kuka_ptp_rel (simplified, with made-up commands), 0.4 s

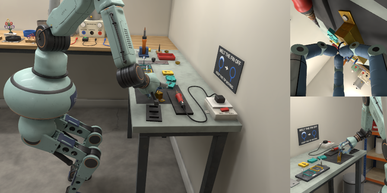R joints 49 37 104 71 77 105, 432 -207 48, 54 68 -49, -84 49 -25, 6, tips 0 -12 133, 9 5 132, -10 6 132. Torso joints 154. Base. Camera 243 -1090 462, 13 88 -46, 99 -12 6

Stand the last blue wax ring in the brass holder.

PTP_REL {A1 0.19, A2 -0.03, A3 -0.03, A4 -0.15, A5 0.14, A6 0.02}
GRIP(14.5)
SET_index({index_x 1.4, index_y 0.7, index_z -0.1})
